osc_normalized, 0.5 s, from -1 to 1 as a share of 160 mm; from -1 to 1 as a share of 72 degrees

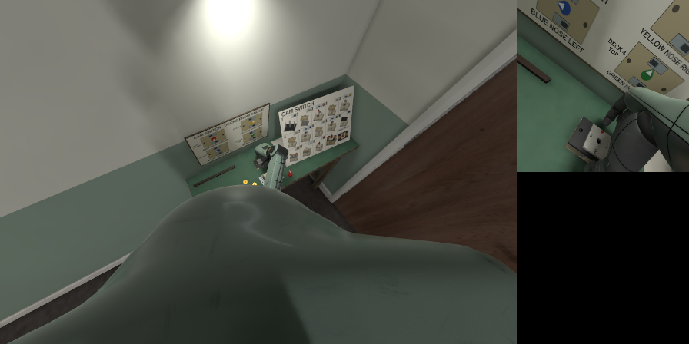R 628 -155 31, 0 0 -100, 96 29 0, 47, tips 19 11 148, 19 102 150, 8 53 89, -13 48 80. Camera 91 -14 965, 44 -10 -89, -22 -98 0

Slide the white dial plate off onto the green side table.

[-0.005, 0.001, -0.058, 0.000, 0.000, 0.000, 0.19, 0.000, 0.015, 0.000, 0.000, 0.000, 0.000, 0.000, 0.000, 0.000, 0.000, 0.000, 0.000]
